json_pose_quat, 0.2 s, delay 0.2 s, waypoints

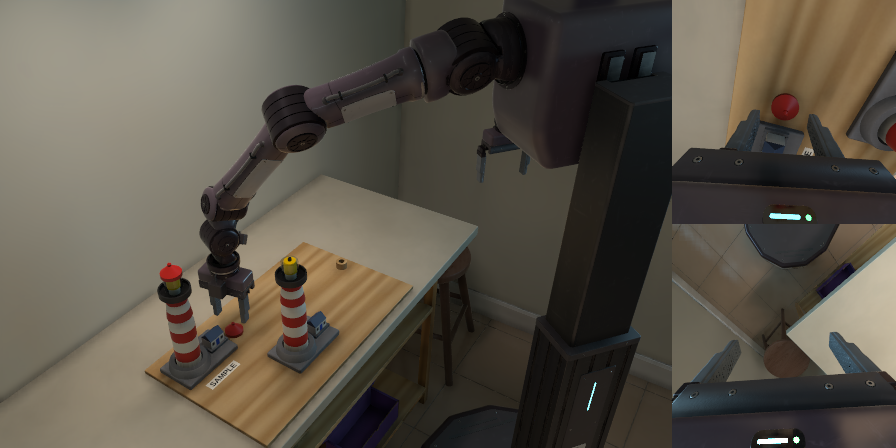R 369 -69 214, 0 0 -100, 0 100 0, 110. L 236 657 66, 0 0 -100, -64 -77 0, 59. Base. Camera -857 731 1021, 79 -23 -56, -30 -95 -2
{"right": {"position": [0.369, -0.069, 0.214], "rotation": [0.001, 0.000, -1.000, 0.001], "gripper": 0.110}, "left": {"position": [0.236, 0.657, 0.066], "rotation": [0.001, -0.939, 0.343, 0.002], "gripper": 0.059}, "base": [0.000, 0.000, 0.000]}

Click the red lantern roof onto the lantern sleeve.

{"right": {"position": [0.369, -0.070, 0.214], "rotation": [0.001, 0.000, -1.000, 0.000]}, "left": {"position": [0.235, 0.657, 0.048], "rotation": [0.000, -0.940, 0.342, 0.001]}}
